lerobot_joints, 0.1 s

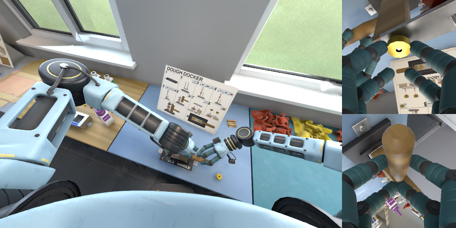R joints 62 64 -110 104 138 -46 -151, 290 -135 100, -29 77 -57, -74 20 64, 20, tips 19 -18 130, 19 18 131, -19 4 131, -19 -8 131. L joints 91 14 -113 125 -125 64 166, 314 -53 186, 25 -25 -93, 71 70 0, 23, tips 19 19 131, 19 -20 131, -19 -13 129, -19 15 130. Torso joints 816. Base. Camera 124 3 705, 56 4 -83, 6 -100 0
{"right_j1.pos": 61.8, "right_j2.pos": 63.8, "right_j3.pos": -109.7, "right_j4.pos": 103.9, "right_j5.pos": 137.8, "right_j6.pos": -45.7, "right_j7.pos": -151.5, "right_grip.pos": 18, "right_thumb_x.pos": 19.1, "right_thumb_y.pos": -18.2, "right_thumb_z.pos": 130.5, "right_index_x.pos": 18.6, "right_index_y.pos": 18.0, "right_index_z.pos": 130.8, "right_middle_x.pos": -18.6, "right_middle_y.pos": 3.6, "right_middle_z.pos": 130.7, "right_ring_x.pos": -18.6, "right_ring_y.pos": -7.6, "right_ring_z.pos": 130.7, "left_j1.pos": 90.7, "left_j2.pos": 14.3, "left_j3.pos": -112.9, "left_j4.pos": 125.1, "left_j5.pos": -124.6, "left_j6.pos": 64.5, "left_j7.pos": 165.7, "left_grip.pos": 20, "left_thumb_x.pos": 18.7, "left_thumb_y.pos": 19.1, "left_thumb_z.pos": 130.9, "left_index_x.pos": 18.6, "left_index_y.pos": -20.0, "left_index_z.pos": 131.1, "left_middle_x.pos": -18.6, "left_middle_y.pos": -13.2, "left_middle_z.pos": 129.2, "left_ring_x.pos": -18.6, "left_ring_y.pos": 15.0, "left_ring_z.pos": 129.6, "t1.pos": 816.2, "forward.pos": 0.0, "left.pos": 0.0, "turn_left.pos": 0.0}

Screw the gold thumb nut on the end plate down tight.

{"right_j1.pos": 61.8, "right_j2.pos": 63.8, "right_j3.pos": -109.7, "right_j4.pos": 103.9, "right_j5.pos": 137.8, "right_j6.pos": -45.7, "right_j7.pos": -151.5, "right_grip.pos": 5, "right_thumb_x.pos": 19.0, "right_thumb_y.pos": -10.0, "right_thumb_z.pos": 127.8, "right_index_x.pos": 19.6, "right_index_y.pos": 4.0, "right_index_z.pos": 125.8, "right_middle_x.pos": -18.6, "right_middle_y.pos": -9.2, "right_middle_z.pos": 124.4, "right_ring_x.pos": -18.6, "right_ring_y.pos": 4.8, "right_ring_z.pos": 125.1, "left_j1.pos": 91.6, "left_j2.pos": 15.3, "left_j3.pos": -113.6, "left_j4.pos": 125.1, "left_j5.pos": -123.2, "left_j6.pos": 60.9, "left_j7.pos": 158.1, "left_grip.pos": 6, "left_thumb_x.pos": 18.7, "left_thumb_y.pos": 10.2, "left_thumb_z.pos": 128.2, "left_index_x.pos": 18.6, "left_index_y.pos": -6.5, "left_index_z.pos": 126.4, "left_middle_x.pos": -18.6, "left_middle_y.pos": -6.0, "left_middle_z.pos": 126.8, "left_ring_x.pos": -18.6, "left_ring_y.pos": 7.9, "left_ring_z.pos": 126.6, "t1.pos": 816.2, "forward.pos": 0.0, "left.pos": 0.0, "turn_left.pos": 0.0}
